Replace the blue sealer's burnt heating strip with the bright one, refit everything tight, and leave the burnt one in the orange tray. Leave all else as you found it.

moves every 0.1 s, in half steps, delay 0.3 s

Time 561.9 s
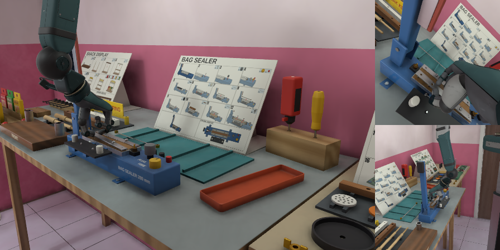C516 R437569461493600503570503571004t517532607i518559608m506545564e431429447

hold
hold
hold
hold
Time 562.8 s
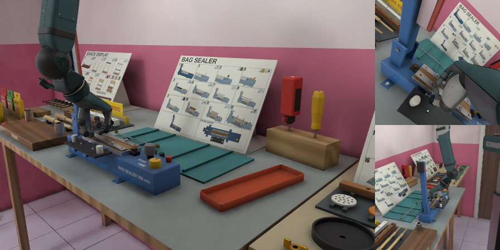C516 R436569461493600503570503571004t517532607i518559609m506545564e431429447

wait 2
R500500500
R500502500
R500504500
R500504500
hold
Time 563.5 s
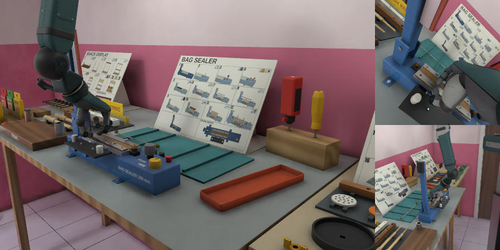C516 R436570460494600502569503572004t517532607i518559609m506545564e431429447

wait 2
Rt500503498i501496498m500500499
Rt500501499i500498499
Rt500499500i500501500m500500501
Rt500497500i500503500m500500501
Rt500495500i500505500
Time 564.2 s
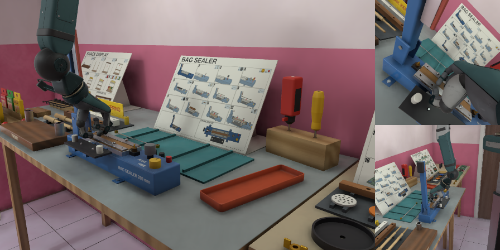C516 R436570460494600502569503572004t517532607i518559609m506545563e431430447

Ri499507500m500499504
Rm500500506
R500502500i499503499m500500506
Rm500500506
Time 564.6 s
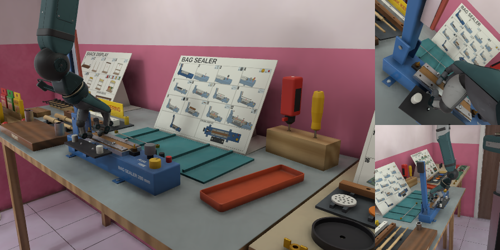C516 R436570460494600502569503572010t517529607i518562609m506545564e431430447

hold
Rm500500503
Rm500500502
hold
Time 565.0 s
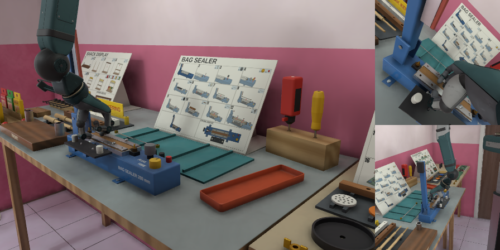C516 R436570460494600502569503572013t517527607i517567608m506544572e431430447

Ri500499500
R506496493497500499500
R516492486496500497500
R525492477496500495500
R531496472496502495500
R534500469495502494500
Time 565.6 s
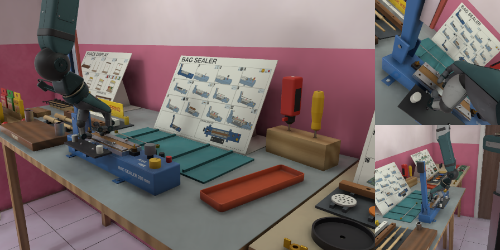C516 R437570459494600501569503572013t517527607i517566608m506544574e431430446

R536500468495502494500
R533500471496502495500
R528500476496502495500
R517504485496500497500
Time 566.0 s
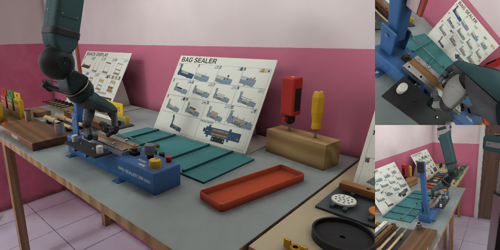C516 R443569454498600498570503571012t517527607i517566608m506544574e436429442

R507508492
R501510497
R500510500
hold
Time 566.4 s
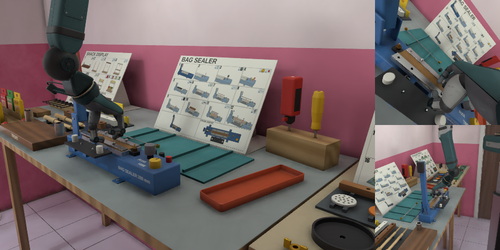C516 R448570450500600496571503571012t517527607i517566608m506544574e440429438

hold
hold
Rt501505499i501495500
hold
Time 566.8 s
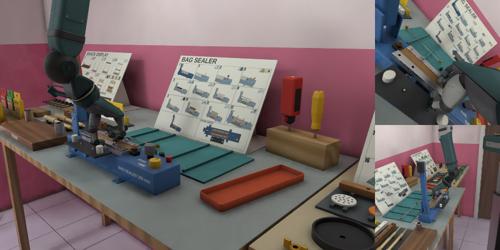C516 R448571450500600495570503571012t517527607i517566608m506544574e440430438

Rt500505500i500495500
Ri500495500
Ri501495500
Rt500496500i501495500
Rt500499499i500499499
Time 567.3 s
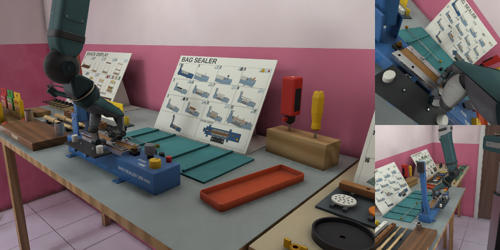C516 R448571450500600495570503571005t518532606i518561608m506544574e440430438

R499502498t500502498i500498498m500500498
Ri500497497m500500497
Rt501505498i501495498
R500500500m500500497
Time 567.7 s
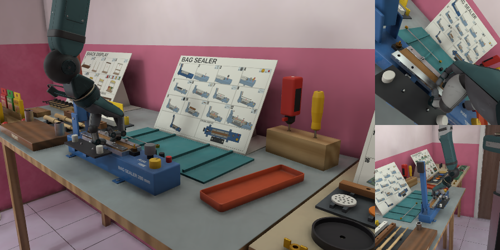C516 R448571450500600495571503571005t517531606i518558608m506544574e440430438

Rt500505498i501494498m500500497
Ri501493497m500500497
R500500500t500505497m500500497
R500498500m500500497
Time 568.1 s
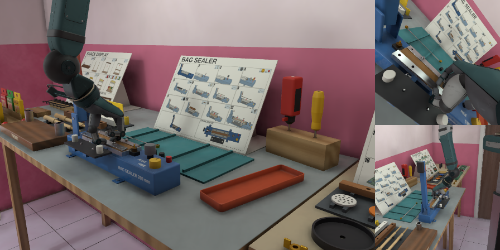C516 R448571450500600495571503571003t518533606i519558607m506544571e440430438

R500496500
R500492500m500500497
R500490500
R500490500
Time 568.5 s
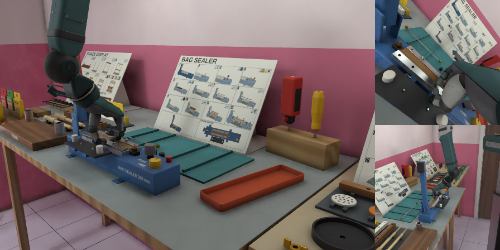C516 R448571450500600495571503571003t518533607i518558608m506544567e440430438

R500490500m500501498
hold
R500498500
hold
